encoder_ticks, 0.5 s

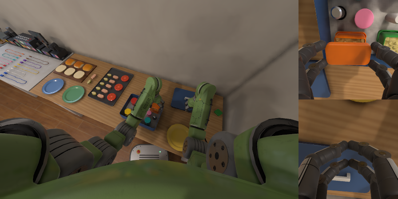R joints 18 -27 61 77 125 142 25, 409 -305 124, 0 0 -100, 15 99 0, 0, tips 18 -7 146, 18 6 146, -18 6 146, -18 -7 146. L joints -31 7 23 83 124 150 38, 443 -46 123, -4 -8 -100, 40 91 -9, 74, tips 18 45 146, 18 -45 147, -18 -46 147, -18 46 147. Torso joints 749. Base. Head 0 60. Camera 99 -1 818, 49 0 -87, 0 -100 0
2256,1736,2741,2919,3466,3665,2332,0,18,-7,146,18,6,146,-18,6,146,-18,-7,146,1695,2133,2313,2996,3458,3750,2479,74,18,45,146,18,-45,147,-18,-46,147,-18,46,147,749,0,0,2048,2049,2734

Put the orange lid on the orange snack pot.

2256,1736,2741,2919,3466,3665,2333,0,18,-4,145,18,3,144,-18,2,144,-18,-3,144,1698,2133,2312,2997,3461,3748,2478,59,18,40,146,18,-34,146,-18,-36,146,-18,34,146,749,0,0,2048,2049,2734
